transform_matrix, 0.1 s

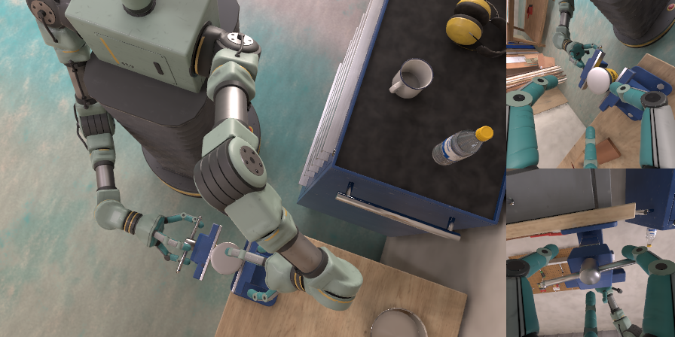R 459 232 47, 0 100 0, -78 0 63, 105, tips 0 -61 146, 51 31 147, -53 31 147. L 445 400 242, 8 -65 -76, -83 38 -41, 100, tips 0 41 147, 53 -31 147, -61 -36 147. Camera 430 390 1186, -19 -6 -98, -34 94 1
right matrix: -0.626 -0.779 0.005 0.459 0.002 0.004 1.000 0.232 -0.779 0.626 -0.001 0.047; gripper: 0.105; thumb: 0.000 -0.061 0.146; index: 0.051 0.031 0.147; middle: -0.053 0.031 0.147
left matrix: -0.554 -0.829 0.079 0.445 -0.661 0.381 -0.646 0.400 0.505 -0.410 -0.759 0.242; gripper: 0.100; thumb: 0.000 0.041 0.147; index: 0.053 -0.031 0.147; middle: -0.061 -0.036 0.147

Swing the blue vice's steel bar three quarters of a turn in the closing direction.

right matrix: -0.947 -0.322 -0.005 0.459 -0.005 -0.001 1.000 0.232 -0.322 0.947 -0.001 0.048; gripper: 0.106; index: 0.048 0.035 0.146; middle: -0.053 0.031 0.146
left index: 0.054 -0.031 0.147
